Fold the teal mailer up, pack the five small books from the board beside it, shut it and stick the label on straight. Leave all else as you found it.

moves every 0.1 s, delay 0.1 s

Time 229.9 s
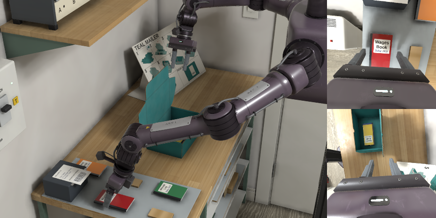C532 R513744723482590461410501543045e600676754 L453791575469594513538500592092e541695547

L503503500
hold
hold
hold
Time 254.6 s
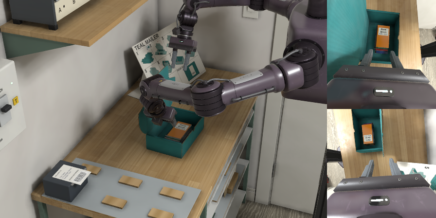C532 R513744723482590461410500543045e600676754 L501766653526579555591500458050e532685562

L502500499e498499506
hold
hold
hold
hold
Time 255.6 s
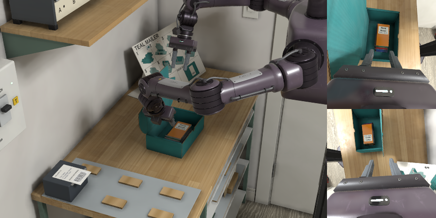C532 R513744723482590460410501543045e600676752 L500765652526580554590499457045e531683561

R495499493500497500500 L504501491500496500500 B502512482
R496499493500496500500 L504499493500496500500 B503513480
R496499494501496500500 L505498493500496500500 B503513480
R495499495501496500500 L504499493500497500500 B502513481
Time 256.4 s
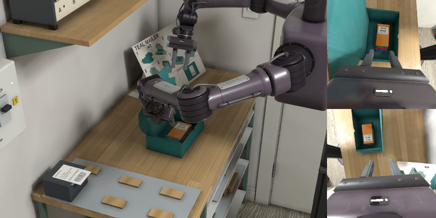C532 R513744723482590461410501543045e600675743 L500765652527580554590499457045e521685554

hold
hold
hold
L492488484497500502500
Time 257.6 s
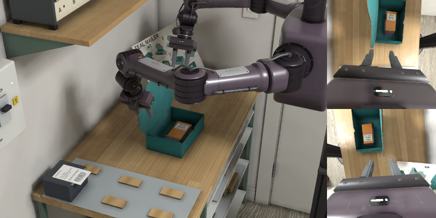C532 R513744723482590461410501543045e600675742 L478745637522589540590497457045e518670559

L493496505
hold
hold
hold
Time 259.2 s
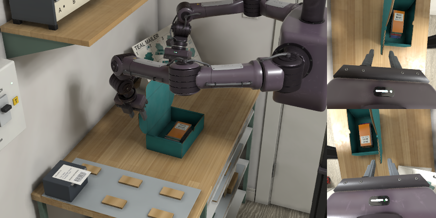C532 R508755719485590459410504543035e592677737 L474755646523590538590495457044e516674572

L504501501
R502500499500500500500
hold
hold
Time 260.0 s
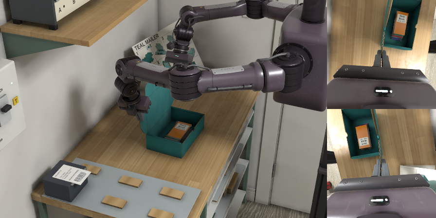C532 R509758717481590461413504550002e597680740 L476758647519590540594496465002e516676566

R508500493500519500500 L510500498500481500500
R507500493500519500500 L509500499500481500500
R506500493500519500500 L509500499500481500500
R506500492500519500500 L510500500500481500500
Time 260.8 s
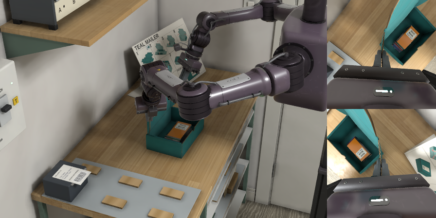C532 R514758711461590481458501591002e612686747 L484757646489590542597499526002e521680550

R503500491500519500500e494502497 L509500503500482500500
R503500491500519500500e491500496 L509500503500482500500
R503500491500518500500e490503495 L509501504500481500500
R502501491500518500500 L508501504500482500500
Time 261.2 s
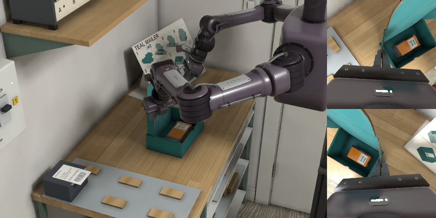C532 R516758707457590494486500599002e611687746 L487757647477590538585500552002e521682550

R503501491501518500500 L509501504500482500500
R504502490501518499500 L510502504499482500500
R506504489501518499500 L512504503499482500500
R508506489501517498500 L514506502499483499500
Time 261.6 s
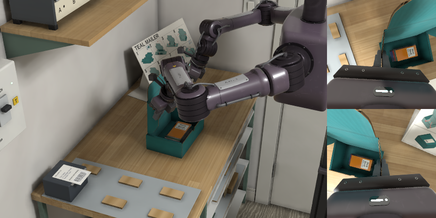C532 R516758704456589507514499599002e606690743 L490758649466589530567501574002e520684555

R510509488500516498500 L516509501499484498500
R511511488498515498500 L517512500499485497500
R513515488497512498500 L518515498500488496500
R514518488497509499500 L519519497501492497500
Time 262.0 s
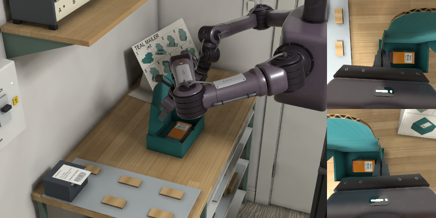C532 R519760699458589519539500592003e600693739 L495760650459589521546500589003e518687562

R514521490499505503500e504509499 L517521496503496502500e503509497
R512522493502501508500 L514522495505499507500e505509489
R509521496505499511500 L510521496505501510500
R507519497506499511500 L508519497505501511500
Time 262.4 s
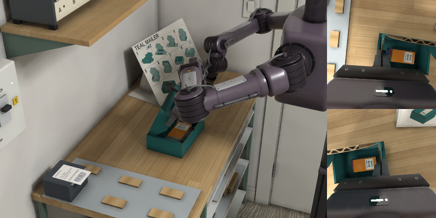C532 R524766695452584523547503588003e602696739 L502766648451584523538497593003e520691561

R505517498505499511500 L506518498505501511500
R504516497505499511500 L505516499505501511500
R504515497505499511500 L505516499505501510500
R503513498505499510500 L504514499504501510500
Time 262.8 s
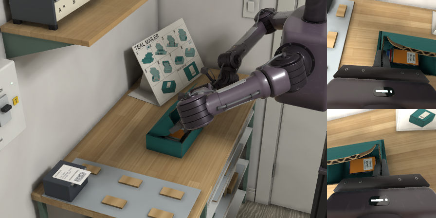C532 R527773694436571530547504588002e607696741 L505773647436571530538496592002e521692556

R502508500504499505500 L501509499502501506500
hold
R502501500 L501502499
hold
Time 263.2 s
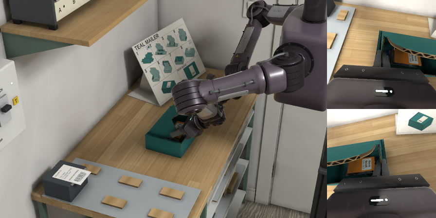C532 R527776694429562534546504589002e599689740 L505776647429562533538495592002e518685564

hold
R502500499499500499520
hold
R503500498
R506498497500499499500
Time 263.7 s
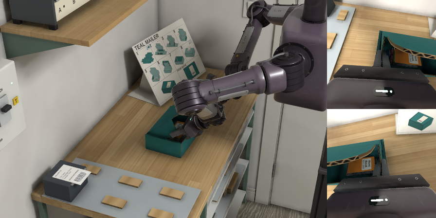C532 R527776694429562534546504589002e599688740 L505776647429562533539495592002e518685564

R518492491499492499500e495475503
R529485488497486499540e492452503
R527483491492490496540e515467514
R519484494486497493529e546499525
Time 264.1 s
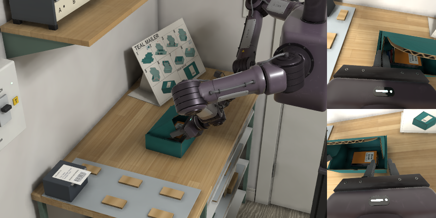C532 R536772690427565522534506594043e597678740 L505776647429562533539495592002e518685564

R514485497484501492500e558518526
R512484499484503492500e547514517
R510484498483503492500e531500509
R508484495483503492500
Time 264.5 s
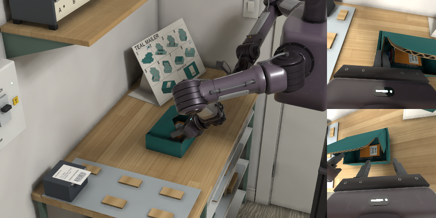C532 R542765688435576506537525589065e618680749 L505776647429562533539496592002e518685563

R507484493484503491500
R504483491484502491500
R501481486483502492500
R498479483483503492500
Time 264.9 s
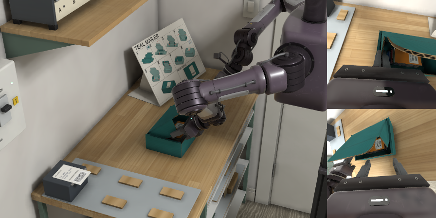C532 R544758685446583488545541580065e625677752 L505776647429562533539496592002e518685564

R496478481484503491500
R493479480484502492500
R489482481487502494500e490508497
R484486482490501495500e487529495
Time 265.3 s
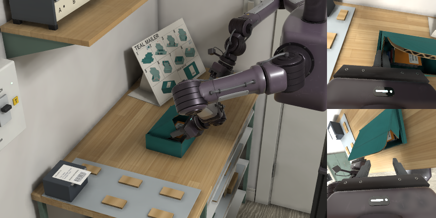C532 R542749677455584470554553566065e623674751 L505776647429562533539496592002e518685564

R482493485493501496500e485539492
R481504491e483527491
R484510495499500500500e486513493
R492507498
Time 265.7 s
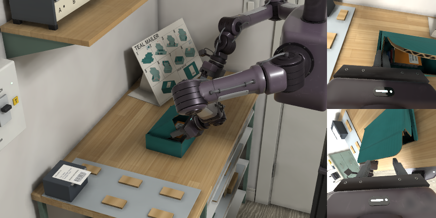C532 R533748672458583463557555561065e617686749 L505776647429562533539496592002e518685564

hold
R501499500
hold
hold
L501501499499501499520
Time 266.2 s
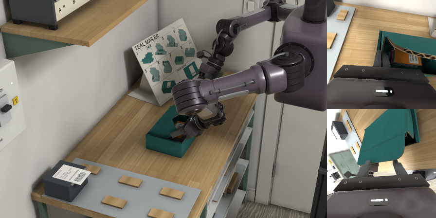C532 R532749672458583463557556561065e616687748 L505776647429562533539496592002e518685564

hold
L502500498
L505499497500502499500
L516493492500508499500
L523487483499514499540e495465498
L509487470496514498538e505472466
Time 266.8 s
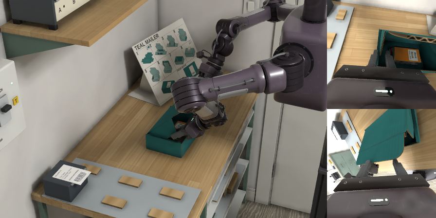C532 R532749672458583463557556561065e616687748 L508775645432563537544495590022e517681564

L489489463494511495539e519484434
L475490467496507491500e529495426
L469488476498503488500e530500442
L468487490500498485500e518503469
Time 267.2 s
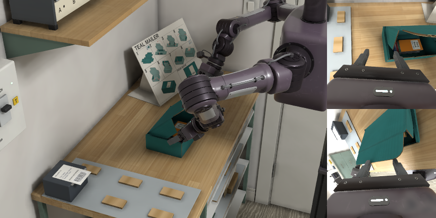C532 R532749672458583463557556561065e616687748 L506770633444570543558497581075e524672541

L471485505502495484500e503499496
L472485512503494483500
R503503500 L473485515503494483500
R511516496 L476488520503495483500
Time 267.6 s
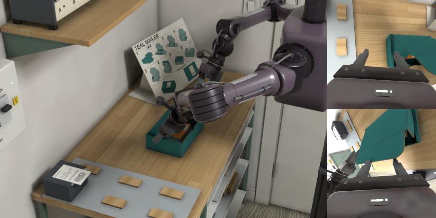C532 R532749671458583463557556561065e616687748 L493764632459581543551481584075e528671535

R520530492501499500500 L480492527502497484500
R522537492501498501500 L489500538501500486500
R519539493501498501500 L497507547500503488500e480501552
R516540495502499501500e506515497 L501511551499505489500e483504557
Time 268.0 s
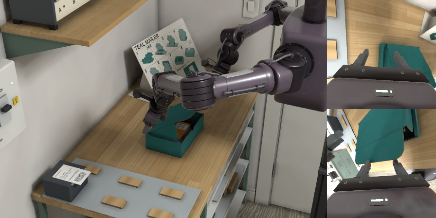C532 R538759668458583462555556562065e620692748 L484761644478587544541467585075e521670548

R513540496502499501500e501507498 L501510551499506490500e488508557
R510541496501498501500e503515495 L502511549500505491500e493511558
R508539497501498501500 L502512548500505491500
R505523498 L502513547500505491500
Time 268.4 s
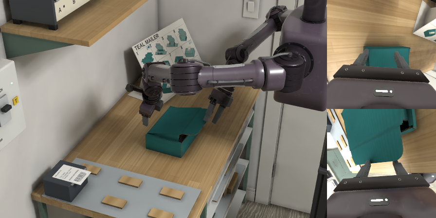C532 R543777666458583463552556564065e622698746 L484766666496590544542461582075e516673572

R502507499 L504515544500504492500
L507523534500503495500
L509532523500502498500
L510537515
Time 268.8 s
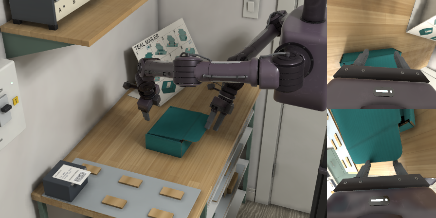C532 R545783666458583463552556565065e623701745 L485774686510589544542457580075e519681597

L511535511
L507521506
hold
hold
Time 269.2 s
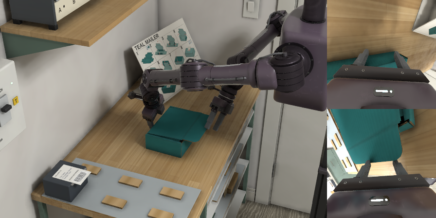C532 R545783666458583463552556565065e623701745 L489788692511589543543456579075e524691607

hold
hold
L501499498
L501499497
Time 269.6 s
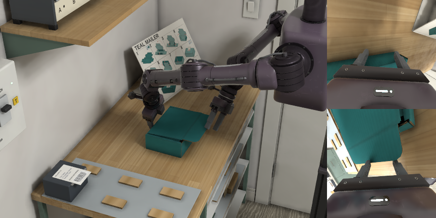C532 R545783666458583463552556565065e623701745 L489788691510589544543457579075e524691606

R500500498 L501498496
hold
hold
R500500499
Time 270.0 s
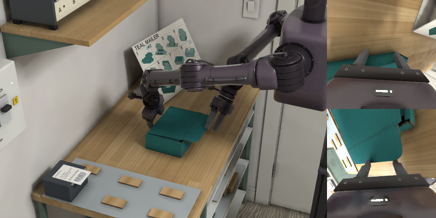C532 R544783666458583463552556565065e623701745 L489788691510589544543457579075e524690606

hold
R500504500501498500500 L502499498
R499512501502496501500 L505499497
R497517503503495502500 L506499496
R494515504503496502500 L507499495500499500500e497497497
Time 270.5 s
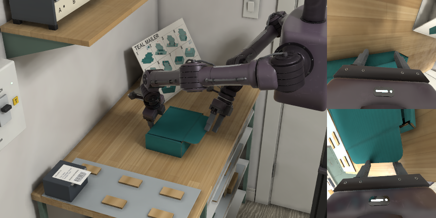C532 R544787667458583462548555568065e622702745 L490788690510589544543456579075e523690605

R492510504502497501500 L505499496
R492505505
R490496505 L504501498
R489488506
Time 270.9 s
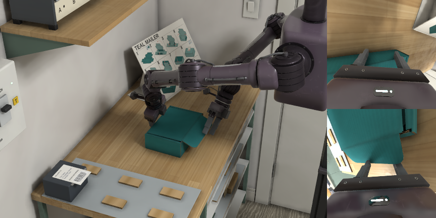C532 R542790668459583462544555571065e620703744 L491788690509589544542457580075e522689603

R485479506
R480471507501501502500
R476468509e488485503
R473469512
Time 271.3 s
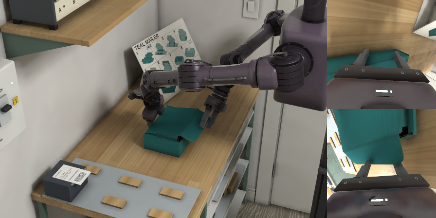C532 R538782670459583461545555570067e620701745 L489787690508589544541457580075e522689602

R475476512503499501500
R480485509503497501500
R483489508504494503500
R486488508506491504500
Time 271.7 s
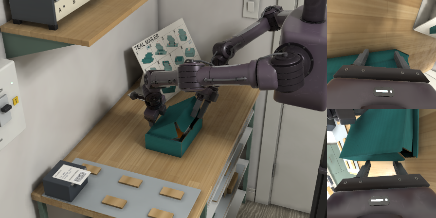C532 R529773674459582462541555573065e615696745 L491788690509589544542457580075e522689602

R493491504
R504500497499504499500
R515501491496509497500
R522490489497508497500
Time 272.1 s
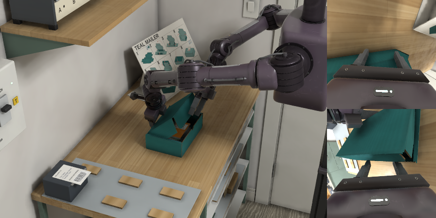C532 R528772674459583462539554575065e614695745 L491788690509589544542456580075e522689602

R524478488497506497500
R524470487496507496500e507489505
R519464489495508494530e501485504
R506459497495508493500
